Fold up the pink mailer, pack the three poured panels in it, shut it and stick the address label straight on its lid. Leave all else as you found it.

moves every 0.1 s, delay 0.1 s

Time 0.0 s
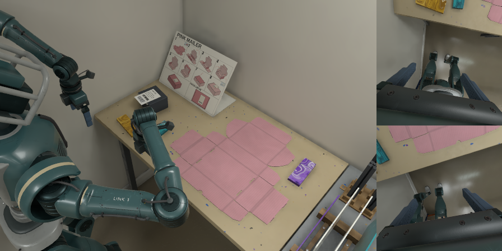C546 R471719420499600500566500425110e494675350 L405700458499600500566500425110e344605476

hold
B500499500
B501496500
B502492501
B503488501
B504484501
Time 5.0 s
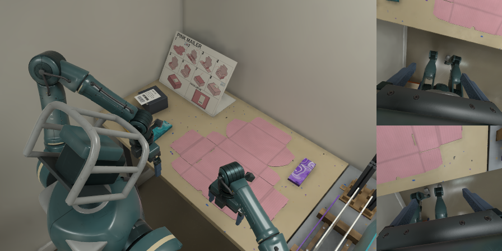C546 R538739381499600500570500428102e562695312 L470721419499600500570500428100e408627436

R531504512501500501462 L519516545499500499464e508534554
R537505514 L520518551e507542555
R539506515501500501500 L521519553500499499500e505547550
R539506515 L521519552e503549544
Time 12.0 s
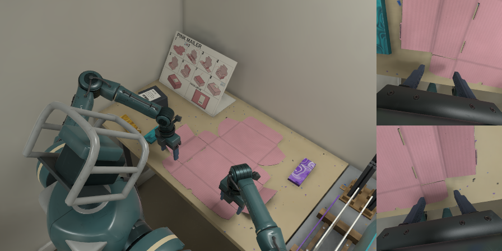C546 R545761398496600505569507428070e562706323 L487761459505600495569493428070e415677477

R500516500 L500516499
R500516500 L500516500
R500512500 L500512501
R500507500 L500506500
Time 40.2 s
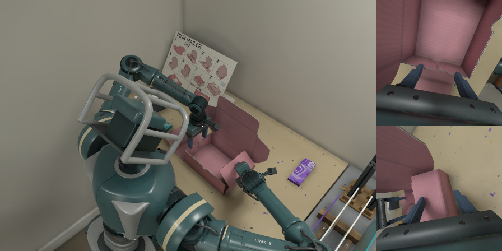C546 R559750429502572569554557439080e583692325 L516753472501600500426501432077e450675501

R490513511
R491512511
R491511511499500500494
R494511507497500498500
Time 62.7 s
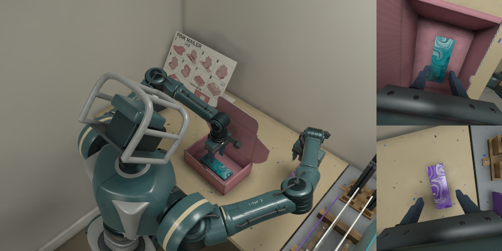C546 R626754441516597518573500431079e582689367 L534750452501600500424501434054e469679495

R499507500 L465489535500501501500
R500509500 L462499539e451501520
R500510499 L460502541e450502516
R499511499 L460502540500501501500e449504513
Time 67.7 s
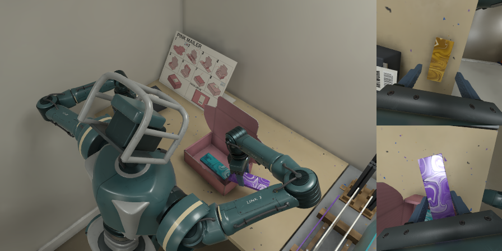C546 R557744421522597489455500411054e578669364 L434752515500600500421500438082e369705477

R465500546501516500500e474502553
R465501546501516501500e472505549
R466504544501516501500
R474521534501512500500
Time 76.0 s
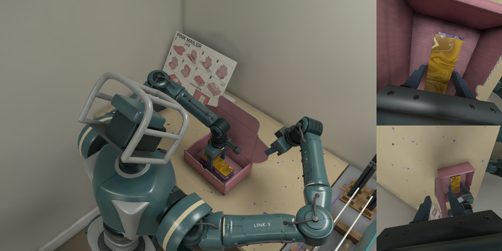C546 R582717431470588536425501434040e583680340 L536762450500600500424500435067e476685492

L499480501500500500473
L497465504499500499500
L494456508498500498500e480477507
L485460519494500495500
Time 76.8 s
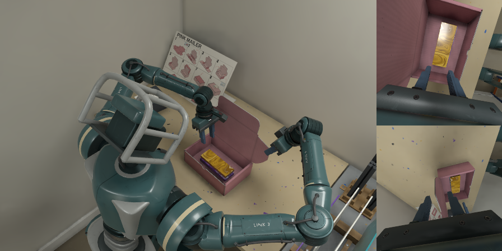C546 R582717431470588536425501434040e583680340 L524736467516597482424500435040e444680504

L473479540488500490500e440512507
L483478542488500490500
L495477544487500489500
L506477545487500489500
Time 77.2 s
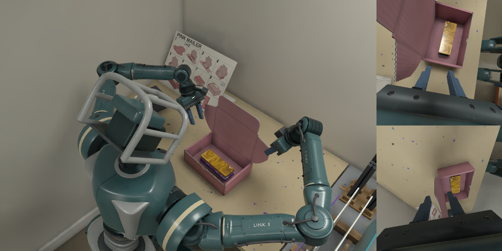C546 R582716431470588536425501434040e583680340 L517726485532588464424500434040e423686506

L513478543488500490500
L513483533491500492500
L509489521495500494500
L504495510498500497500
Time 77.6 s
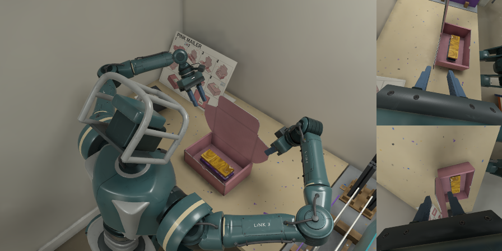C546 R582717431470588536425501434040e583680340 L522718500542577452424501435040e426689507

hold
hold
R499503502500500500490 L502503498500500501490
R498507503500500501500 L504506497
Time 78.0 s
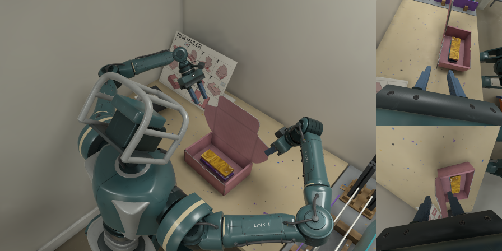C546 R582717431470588536425501434040e583680340 L522718500542576451424500435035e427689507

R497513506 L507512494
R495518508499500501500 L510516490e504500500
R494521509 L511517489499500501500e506501500
R495519508499500501500 L510515490
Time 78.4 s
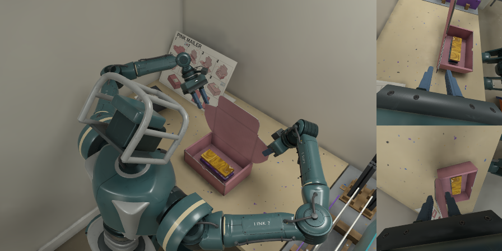C546 R580723434469588535425499434030e584682342 L526723497542576451424500435030e428690507

R497514506 L508513493
R498509504 L505508495
R499504502 L502503497
hold
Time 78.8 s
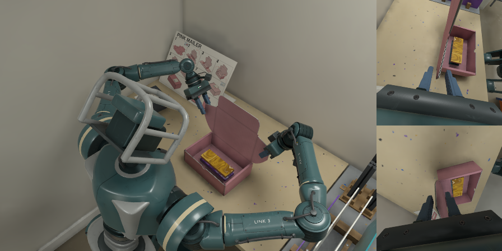C546 R579729437468588534425498434030e584684345 L529728494541576450424499435030e431691507

R500500500
R500500500500500500469 L500500500500499501470
hold
R500500500 L500500500500500500500
hold
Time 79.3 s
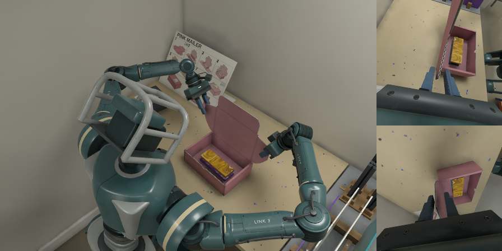C546 R579729437468588534425498434016e584684345 L529728494541577451425498434014e431691507

hold
hold
hold
hold
R499500500500505500500 L500500500500495500500
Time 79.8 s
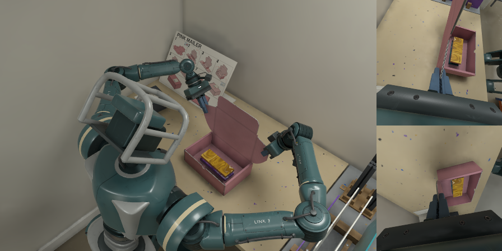C546 R579729437468588534425498434002e584684345 L529728494541577451425498434002e431691507

R498500499500511500500 L499500499500489499500
R497500499501520499500 L499500497501480499500
R496500499500528499500 L500499495500472499500
R495500501500533500500 L501499494500468499500e477487496
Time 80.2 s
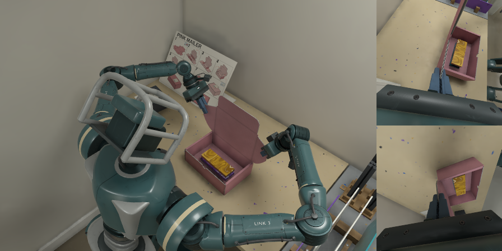C546 R578729436475588539415499448002e584683341 L528728494549577459437499422002e425691507

R494500502500534500500e496485493 L503499494500466499500e484480495
R494500504500534499500e496483501 L505498493500466499500
R495500507500533499500e496482509 L506498493500467499500
R496500508500532500500 L508498494500468500500
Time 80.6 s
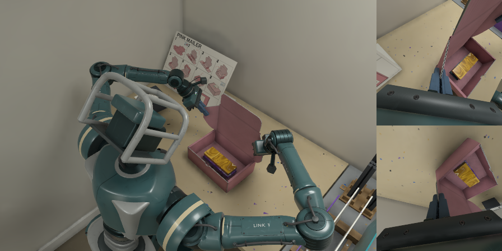C546 R575728437501588547400500502002e582675339 L529728491564577493489500401003e419682505

R497500511500534500500 L511498495500467500500e526493502
R497500513500536499500 L514499495500465499500e539498502
R498501515500535499500 L515499497500465498500
R500501516501533499500 L517498499500467497500
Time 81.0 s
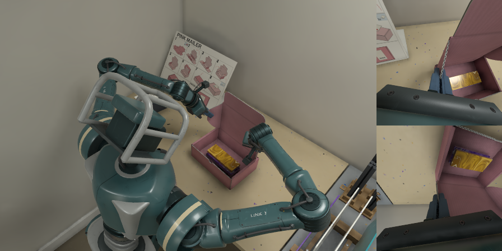C546 R574728442521588542411500546002e580669348 L533728488560577522534500406003e429680505

R501502514503527497500 L516500500502473495500
R502504510506517494500 L511502501505483492500
R502507506509509490500 L506504501508491489500
R501510501511504487500 L501507500511496486500
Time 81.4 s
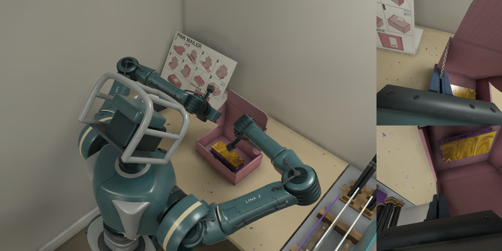C546 R574729448542583536437499577002e577665362 L539729488552570549568500427003e448679503

R500513499513501485500e500503505 L499510499513499485500e504513502
R499515498514500483500 L498512498515500484500e508517501
R499515498514501484500 L498513497514500484500e511520500
R499514498512501486500 L498512498512500486500
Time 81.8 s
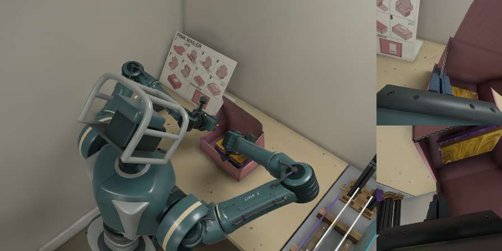C546 R574735448560563550438498578002e577669365 L539734488565545561569498428003e451687504

R499512499509500489500 L499509499509500489500
R499509499507500492500 L499506499506500492500
R500506499504500495500 L500503499504500495500
L500501499
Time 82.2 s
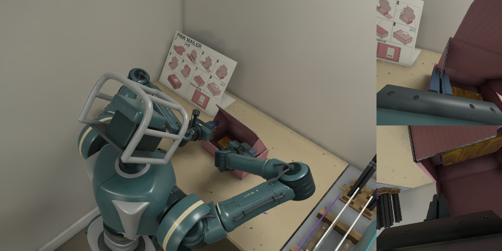C546 R573739448568546557437496578002e578674369 L539738488570527566569497428003e454693504

R500501500
hold
hold
R500501500500501500516
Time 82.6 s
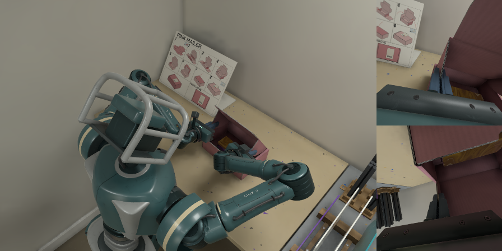C546 R573739448568546557437496578002e578674370 L539739488570526566569497428002e454693503

hold
hold
hold
R497498497
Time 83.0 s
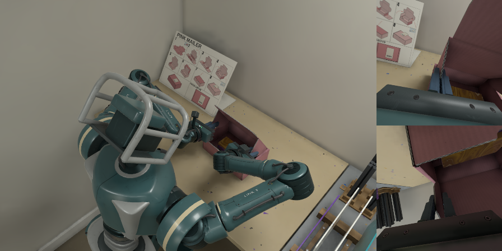C546 R573739448569546557438496578018e578675370 L539738487571527566569497428002e454693504

R491493491
R487485484497496500532e498485488
R486477478491489500500e498473469
R496476477484483500500e499469447
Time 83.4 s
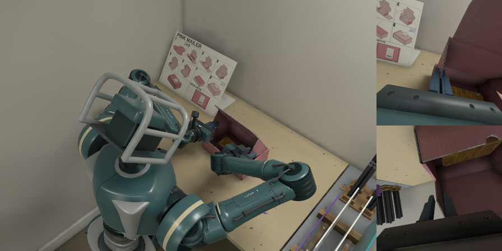C546 R568733441564549559432501573032e578668363 L539739487571527566569497427002e454693504

R512479483479478501500e496473435
R520481490478476502500e491477439
R519483492480477502500e485477456
R517484493482479501535e484479471
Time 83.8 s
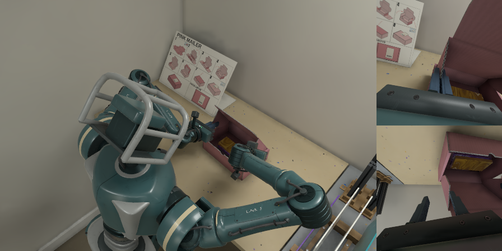C546 R574725436542569559411517543050e574657339 L539739487570527566569497428002e454693504

R516485496483480501500e489487484
R514486499482480501500e500500494
R513486503481479501500e509512504
R511486508479476501500e510511520
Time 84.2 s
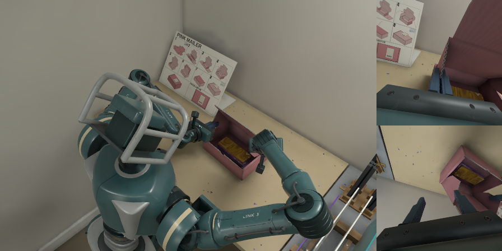C546 R581718435524584550403522508080e573656335 L539738487570527566569497428002e454693504

R510485514477473501500
R508483520477472502500
R506483523477472502500
R504484524478474501500
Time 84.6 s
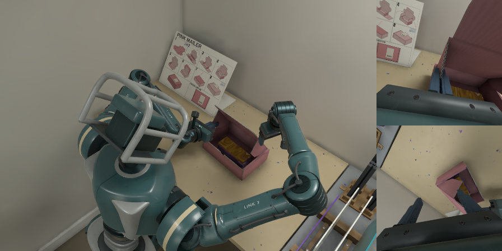C546 R585712442507596528407516467085e574657349 L539738487570527566569497428002e454693504

R501485525480476500500
R488491531485482500500
R473499538491489500500
R464505540496495500500
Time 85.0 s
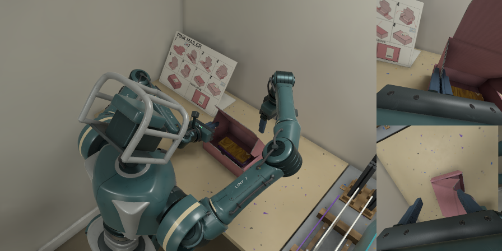C546 R582707454500600502423501437085e567658378 L539739487570527566569497428002e454693504

R461508538
R468507529500500499500
R478505520
R490502511
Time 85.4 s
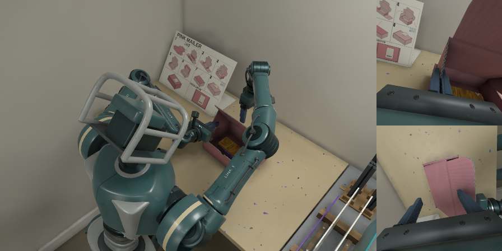C546 R566710470500600500425500434085e555663397 L539739487571527566569497427002e454693504

R497501504
hold
hold
R495503494e503493492
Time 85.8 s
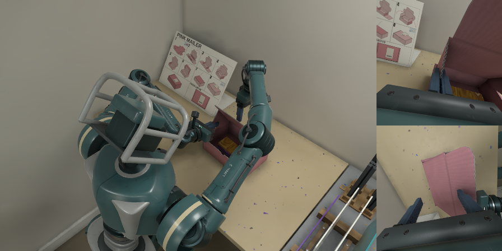C546 R565710471500600500424500434085e554663398 L539739487570527566569497427002e454693504

R489506489
R489508489
R491512492
R493515494
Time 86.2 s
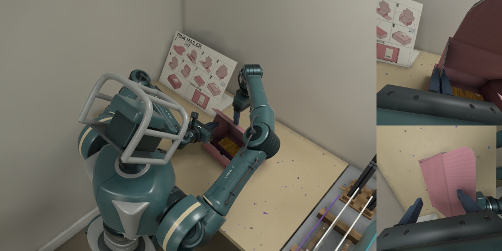C546 R561713468500600501424501435084e557660393 L539739487571525565568497427002e454693504

R494518494
R494520493
R494520493
R496519495
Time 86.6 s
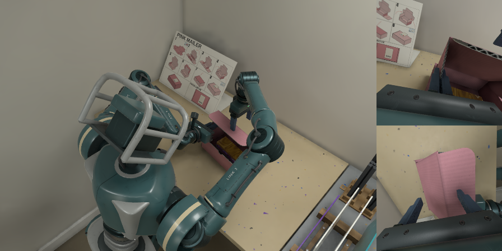C546 R558719465500600501424500435084e559661391 L539739487572525565568497427003e454694504

R499518498500499500494
R501517500
R503516501499499499488
R503514501
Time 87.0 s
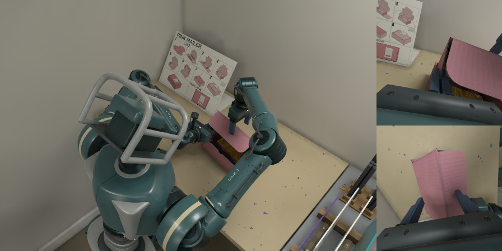C546 R558725465499600500425499434070e561663391 L539739487571526565568497427003e454693504

R503512501500500499488
R502510501
R502508500501500498489
R502506500503500496500
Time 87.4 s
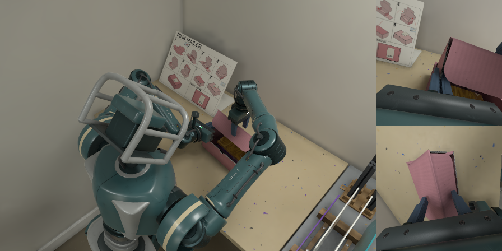C546 R558728465499600500425499434054e561664391 L539739488570527566569497428002e454693504

R502505501505500494500
R502505500504500495500
hold
hold
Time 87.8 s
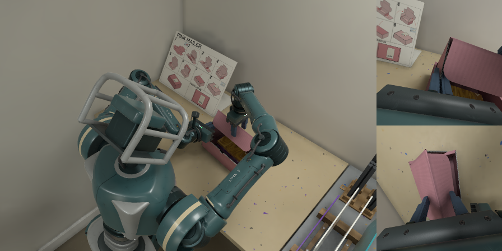C546 R558728465504600505425506434050e562662389 L539739488570527566569498428002e454693503

L500498499500500498516
hold
hold
R500503501500500500497
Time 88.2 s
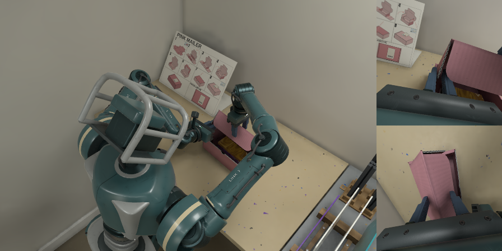C546 R559728465505600505425507434051e562662389 L538739488570526566569497428017e454693504

L500500498500501500517
R499504501 L494502495500502500500
L485503494501503500500e489499504
L470503504504505502500e470497507
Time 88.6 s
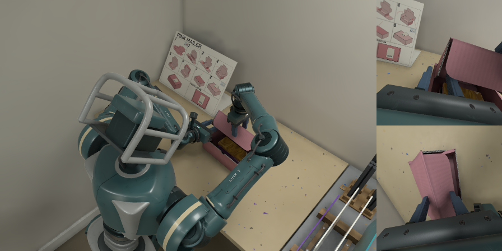C546 R558729465505600505425507434050e562663389 L535739486572525565567497426034e452693504

R501502500 L460502517507507505500e442500511
L459499528508507508500e422508507
R503503500500501499500 L459496538510504509500e413512499
R501505503501503497500 L457495542511503509500e411512488
